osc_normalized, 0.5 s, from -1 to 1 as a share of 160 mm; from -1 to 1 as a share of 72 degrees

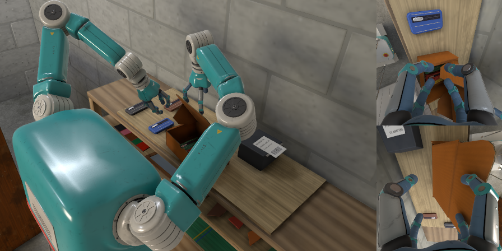R 473 33 251, 14 0 -99, -64 76 -9, 100, tips 0 -57 123, 57 0 123, 0 57 123, -57 0 123. L 406 186 173, 48 -16 -86, 70 67 27, 30, tips 0 22 123, 22 0 123, 0 -22 123, -22 0 123. Base. Camera -191 -643 853, 53 60 -60, 76 -65 3

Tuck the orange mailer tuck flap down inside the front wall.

[-0.003, 0.003, 0.001, 0.000, 0.000, 0.000, -0.60, 0.000, 0.000, 0.000, 0.000, 0.000, 0.000, 0.000, -0.005, 0.007, 0.000, 0.000, 0.000, 0.240, 0.036, -0.299, -0.176, 0.287, -0.061, 0.53, 0.000, 0.000, 0.000, 0.000, 0.000, 0.000, 0.000, 0.000, 0.000, 0.000, 0.000, 0.000, 0.000, 0.000, 0.000]
